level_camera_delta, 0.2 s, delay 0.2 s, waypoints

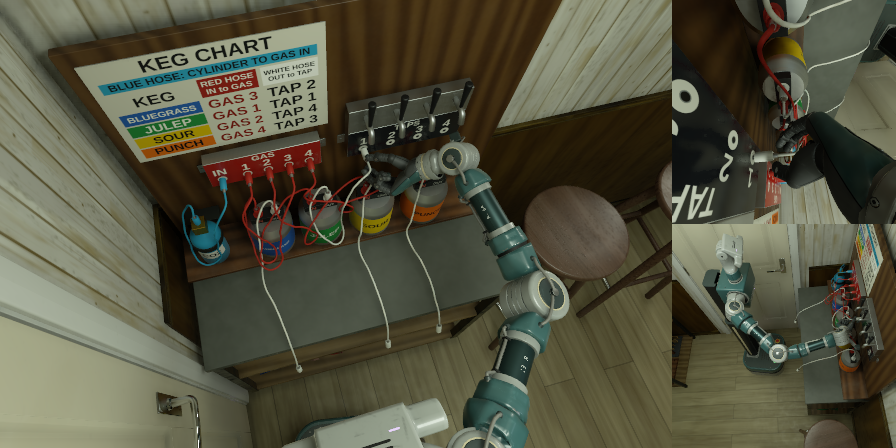R 81 937 596, -90 7 42, -8 94 -34, 21, tips 15 29 124, 23 64 125, 7 65 125, -10 41 63, -21 39 59. Base. Camera 2057, 0 91 42, 100 0 0

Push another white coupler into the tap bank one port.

R500500500500500500495t500504500i500497500m500495500r500500502l500500501 B500500501
